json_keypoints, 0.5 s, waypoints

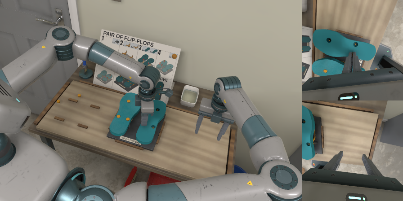R 579 -414 166, 0 0 -100, 12 -99 0, 80. L 547 -145 107, 0 0 -100, -86 -51 0, 4. Base. Camera -87 -398 978, 64 24 -73, 43 -90 9
{"right": {"points": [578.4, -413.9, 286.4, 572.4, -364.9, 166.2, 584.7, -463.6, 166.5]}, "left": {"points": [547.2, -145.7, 227.0, 537.2, -151.4, 107.0, 557.6, -139.3, 107.1]}, "base": [0.0, 0.0, 0.000]}

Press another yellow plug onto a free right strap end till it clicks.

{"right": {"points": [579.1, -414.0, 286.2, 572.9, -365.0, 166.1, 585.2, -463.7, 166.4]}, "left": {"points": [557.2, -78.2, 256.4, 537.7, -92.2, 136.3, 576.4, -62.7, 136.4]}}
